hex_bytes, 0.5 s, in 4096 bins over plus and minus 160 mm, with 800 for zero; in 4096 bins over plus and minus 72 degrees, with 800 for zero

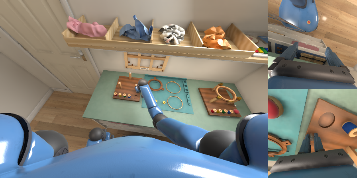R 52 797 490, -9 97 24, -93 0 -37, 17. L -212 788 60, 0 100 0, -100 0 0, 94. Base. Camera 1665, 0 84 55, 100 0 0

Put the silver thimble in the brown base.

81080283D8007FC800B3E800800800800800800000800800800
